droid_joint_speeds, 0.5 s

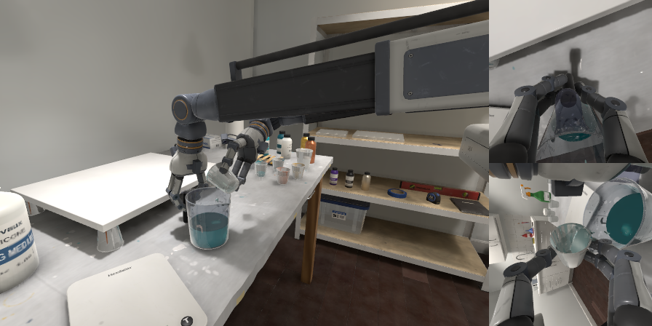R joints -5 77 157 64 -78 71, 619 93 169, 3 89 -46, 16 -46 -87, 38, tips 0 -27 146, 12 30 146, -12 27 146. L joints -7 82 249 3 -72 74, 747 76 71, 16 -6 -99, -38 -92 0, 8, tips 0 13 145, 12 -13 146, -12 -13 146. Torso joints 702. Camera 342 545 353, 44 -85 -28, -89 -46 1

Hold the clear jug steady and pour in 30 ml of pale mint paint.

[-0.08, 0.01, -0.085, -0.13, 0.40, -0.48, 0.81, 0.000, 0.000, 0.000, 0.000, 0.000, 0.000, 0.000, 0.000, 0.000, 0.00, 0.00, 0.000, 0.00, 0.00, 0.00, 1.00, 0.000, 0.000, 0.000, 0.000, 0.000, 0.000, 0.000, 0.000, 0.000, 0.000]
